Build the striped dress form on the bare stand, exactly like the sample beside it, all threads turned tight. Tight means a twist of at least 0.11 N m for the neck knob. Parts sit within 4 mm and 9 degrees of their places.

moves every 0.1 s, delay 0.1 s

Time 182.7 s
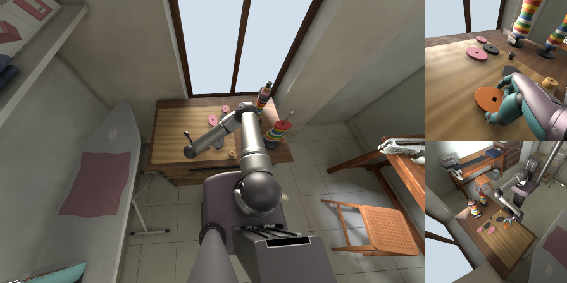C562 R481719362479591536586500550040t515510624i515585625m507544566r490540559l479540554e538626352

R541455509
R552456511
R558458512m500501498r500501499l500501499e562456487
R561462513
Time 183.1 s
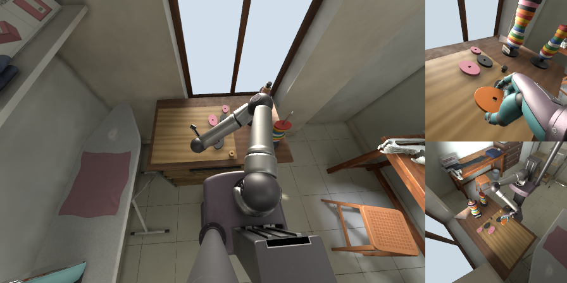C562 R496705366479591536586500550040t515510624i515585625m507544564r490541557l479541552e554611351

R562463513500499500500
R563463513500497500500t501518498r499501499l500501499
R562463513501495500500e562446459
R562462514501493500500e560445450
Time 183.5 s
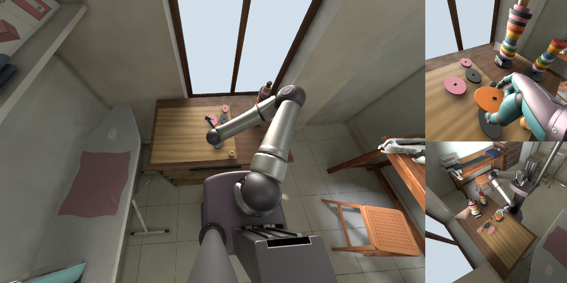C562 R516692370478591536585500553040t515510624i515585625m507545563r490542556l478542551e575594341

R561461514500491500500e554443442
R560459514500487500500e548439431
R559457513500483500500e539438423
R557454510500480500500e529438416
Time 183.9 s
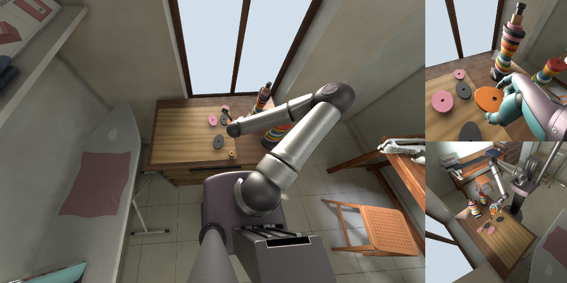C562 R533682375474591533579500561040t515510624i515585625m507545563r490542556l478542551e588580326

R556452507501478500500
R555450501501476500500
R553449495500475500500
R551448489500475500500
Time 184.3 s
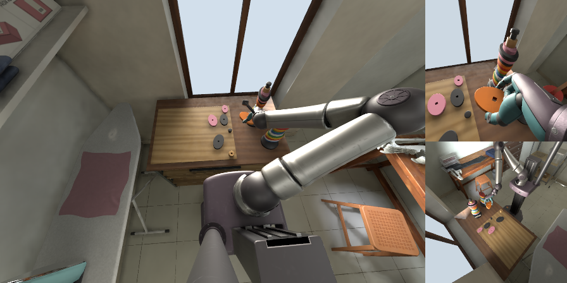C562 R552667377467591526561500579040t515510624i515585625m507545563r490542556l478542551e595560299

R549448485500475500500
R548448481500475500500
R548450480500475501500
R551454480500475501500t502517499r500501500
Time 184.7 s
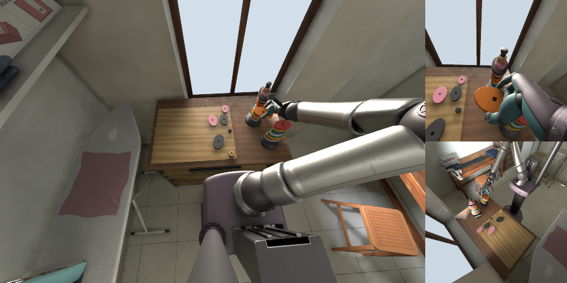C562 R569650373462591516537500593040t515510624i515585625m507545563r490542556l478542551e585543278

R555460482500475501500
R561471488500475501500
R563482494500477501500
R556496499499481500500
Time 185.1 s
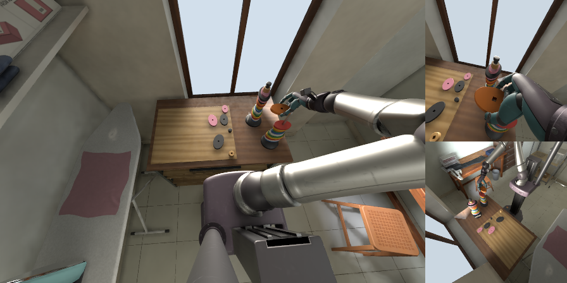C562 R587637368458591504509499600040t516509625i515584625m507545563r490543556l478542551e583540270

R544504503499487500500
R526506503
R511504502500497500500
hold
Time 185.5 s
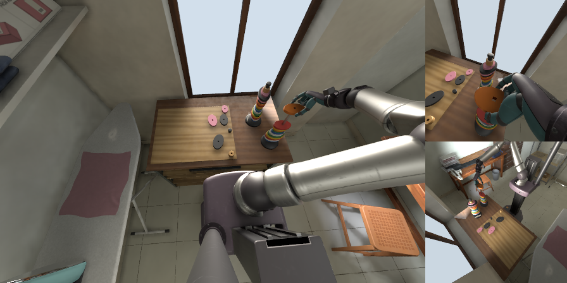C562 R601638368458591497494500600040t516509625i515584625m507545563r490543556l478542551e593549273

hold
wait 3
R498499499
R497499499
hold
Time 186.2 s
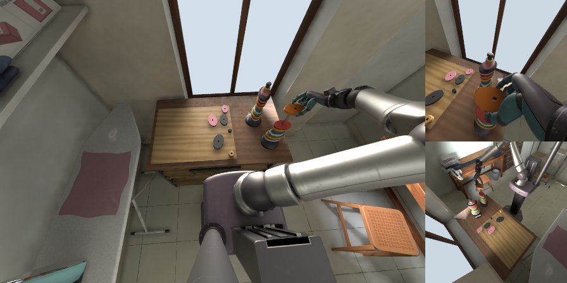C562 R601638368458591497494500600040t516509625i515584625m507545563r490543556l478542551e593549274

hold
hold
R499503499500499500500
R498507499500498499500
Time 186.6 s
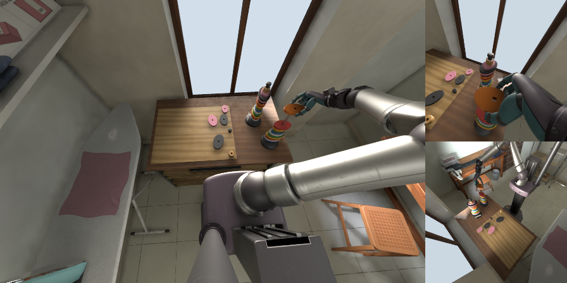C562 R601638368458591497494500600040t516509625i515584625m507545563r490543556l478542551e593549274

R498514499
R498519499
R499525499
R499530499
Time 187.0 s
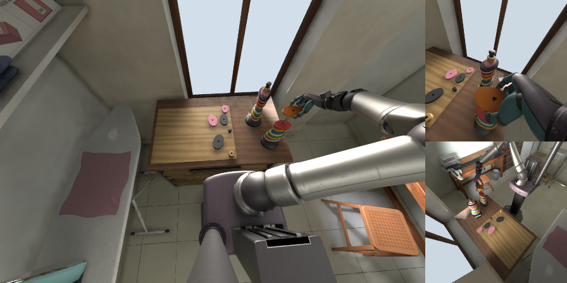C562 R601644368459591497492500600040t516509625i515584625m507545563r490543556l478542551e596552275

R499540499
R499550499
R499550499
R499544499
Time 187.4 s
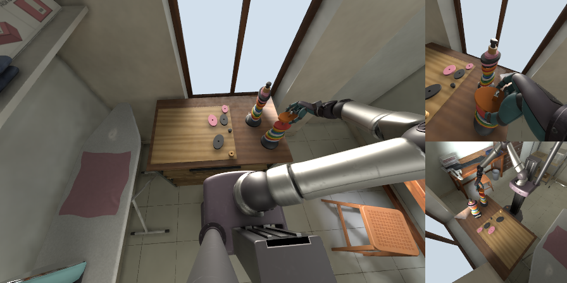C562 R601657368459591497492500600040t516510625i515585625m507545563r490543556l478542551e600557276

R499533499
R499524499
R499514499
hold
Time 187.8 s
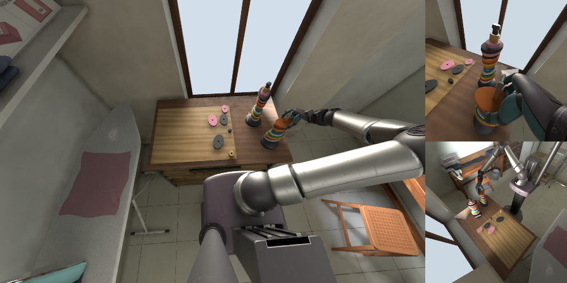C562 R601668368459591497492500600040t516509625i515584625m507545563r490543556l478542551e606566279

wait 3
R499500499t500509500i500491500
R500498499t500499500i500499500
R502486500500501500500t500498500i500502500
R505470502500504500500t500496500i500504500
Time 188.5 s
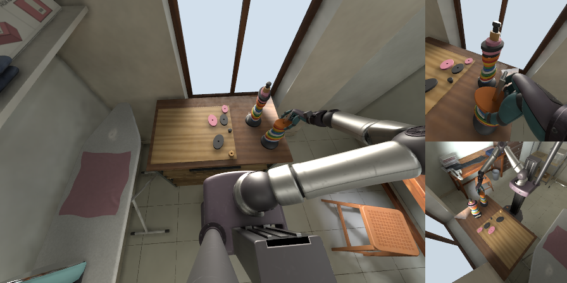C562 R601669368459591497492500600041t516509625i515585625m507545563r490543556l478542551e606566279

R505453504500509500500t500492500i500508500m500499503r500499502l500499501
R502444507500513500500t499493500m500500506r500497503l501497503
R492445509500517500500i500504500m500500506r500499505l500499504
R479453510500519500500m500500506r500499503l500499503
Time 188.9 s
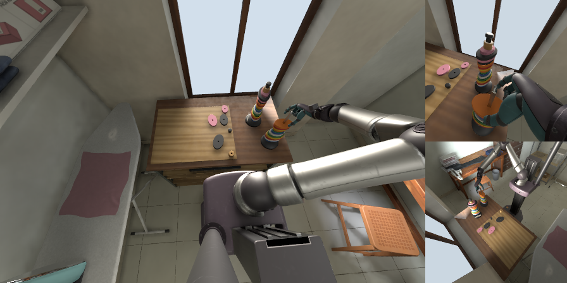C562 R602654370459591501503500600053t516501625i515593625m507544567r490541558l478540553e598554276

R461468510500521500500m500499505r500500502l501499505
R445481511500522500500m500499504r500501504
R435495511500522500500r500501504l501500504
R432505512500522500500l500500502
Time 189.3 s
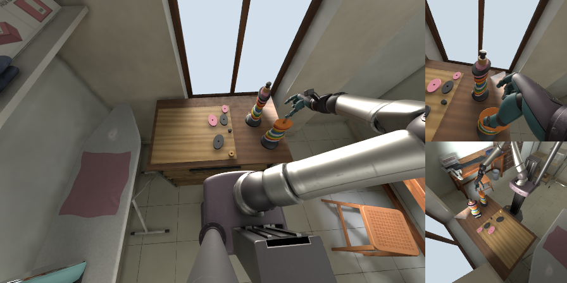C562 R593644374460591509523500597053t515500625i515594625m507543573r490541562l479539557e587545275

R433516514500522500500m500500501r500500502
R436523518501523500500r500499501
R440530522501523500500
R445535524501523500500r500499501e495516557
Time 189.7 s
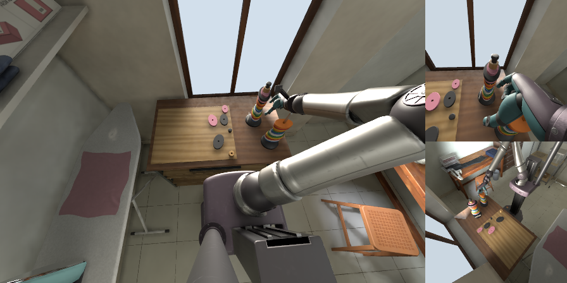C562 R571648379463591519547500588053t515500625i515594625m507543574r490541565l478539559e578539282

R449540525500523500500e499526566
R452543526500522500500e500536572
R455546527500521499500e497544575
R457549526500520499500
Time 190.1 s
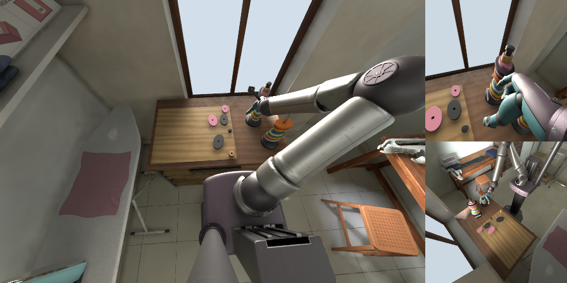C562 R553660388469590529568500573053t515500625i515594625m507543574r490540566l478539559e577546302

R459551526500518499500
R460552525500517500500
R462554525500515500500
R463555525500515500500e468562556
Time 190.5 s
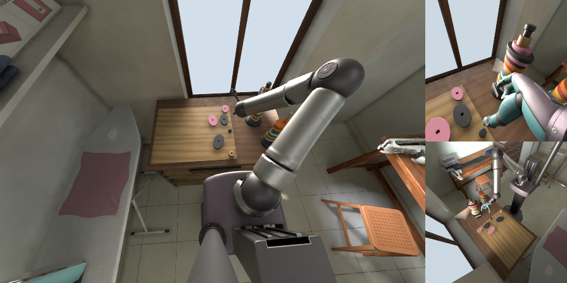C562 R538679399477591535584501555053t515500625i515594625m507543574r490540566l478539559e571568331

R464556525500514499500e466564549
R466557524500514499500
R469558522501512499500
R472557520501511500500
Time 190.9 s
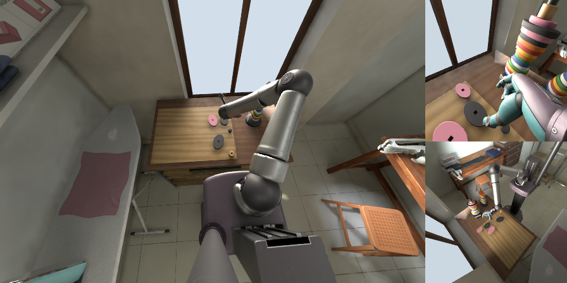C562 R528696406482591538591500542053t515500625i515594625m507543574r490540566l478539559e563584343

R479551515501508500500
R487541509500506500500
R494525504
hold
